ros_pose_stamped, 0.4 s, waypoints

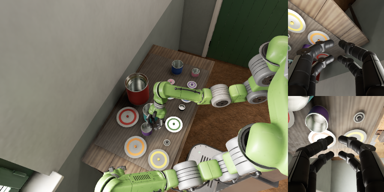R 477 99 171, 2 37 -93, -100 6 0, 8, tips 18 -12 146, 18 12 147, -18 12 147, -18 -12 146. L 521 421 244, 25 -28 -93, 75 67 0, 8, tips 18 12 146, 18 -12 147, -18 -11 146, -18 11 146. Base. Camera 281 491 1167, 29 -46 -84, -90 -44 -6
right_pose: {position: {x: 0.4769, y: 0.0986, z: 0.1707}, orientation: {x: -0.674, y: 0.715, z: 0.128, w: 0.135}}
right_gripper: {position: 0.0085}
right_thumb: {thumb_x: 0.0184, thumb_y: -0.0121, thumb_z: 0.1465}
right_index: {index_x: 0.0184, index_y: 0.0124, index_z: 0.1469}
right_middle: {middle_x: -0.0184, middle_y: 0.0123, middle_z: 0.1467}
right_ring: {ring_x: -0.0184, ring_y: -0.0121, ring_z: 0.1464}
left_pose: {position: {x: 0.5209, y: 0.4213, z: 0.2440}, orientation: {x: 0.401, y: 0.896, z: -0.079, w: 0.173}}
left_gripper: {position: 0.0078}
left_thumb: {thumb_x: 0.0184, thumb_y: 0.0121, thumb_z: 0.1464}
left_index: {index_x: 0.0184, index_y: -0.0118, index_z: 0.1468}
left_middle: {middle_x: -0.0184, middle_y: -0.0115, middle_z: 0.1463}
left_ring: {ring_x: -0.0184, ring_y: 0.0112, ring_z: 0.1461}
base: {forward: 0.0000, left: 0.0000, turn_left: 0.000}

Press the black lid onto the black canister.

right_pose: {position: {x: 0.4007, y: 0.1256, z: 0.0835}, orientation: {x: -0.500, y: 0.845, z: 0.097, w: 0.164}}
right_gripper: {position: 0.0084}
right_thumb: {thumb_x: 0.0184, thumb_y: -0.0125, thumb_z: 0.1464}
right_index: {index_x: 0.0184, index_y: 0.0123, index_z: 0.1470}
right_middle: {middle_x: -0.0184, middle_y: 0.0129, middle_z: 0.1465}
left_pose: {position: {x: 0.5206, y: 0.4206, z: 0.2444}, orientation: {x: 0.401, y: 0.896, z: -0.079, w: 0.173}}
left_gripper: {position: 0.0083}
left_thumb: {thumb_x: 0.0184, thumb_y: 0.0118, thumb_z: 0.1465}
left_index: {index_x: 0.0184, index_y: -0.0123, index_z: 0.1465}
left_middle: {middle_x: -0.0184, middle_y: -0.0118, middle_z: 0.1464}
left_ring: {ring_x: -0.0184, ring_y: 0.0115, ring_z: 0.1462}
base: {forward: -0.0001, left: 0.0002, turn_left: 0.000}
